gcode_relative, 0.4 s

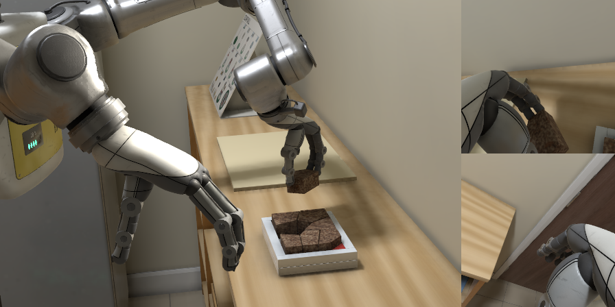R 473 -482 1089, 0 0 -100, 100 0 0, 104, tips 9 -10 133, 25 112 135, 7 113 135, -11 113 131. L 575 181 946, 0 0 -100, -52 -86 0, 59, tips 12 -12 134, 26 -87 135, 7 -87 135, -11 -47 60. Base. Camera 654 -1204 1427, -15 94 -30, 99 14 -6

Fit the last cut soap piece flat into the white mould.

T1 G91 G1 X0.1 Y-0.4 Z-0.2
T2 G91 G1 X-5.4 Y-105.9 Z-1.6 A0.3 B0.1 C6.5 S43.9
